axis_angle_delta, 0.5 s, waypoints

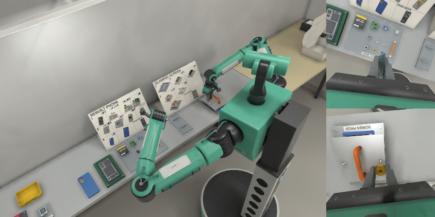R 487 -239 88, -1 0 -100, 6 100 0, 25. L 485 330 235, 41 0 -91, -1 -100 0, 11. Base. Camera -288 865 1357, 54 -45 -71, -71 -70 -9

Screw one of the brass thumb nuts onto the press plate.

right position: 0.0 0.0 -2.1; rotation: -0.55 0.81 -0.22 0.1; gripper: 0.0
left position: 0.0 0.0 0.0; rotation: -0.78 0.61 -0.14 0.1; gripper: 1.0
base: 0.0 0.0 0.0
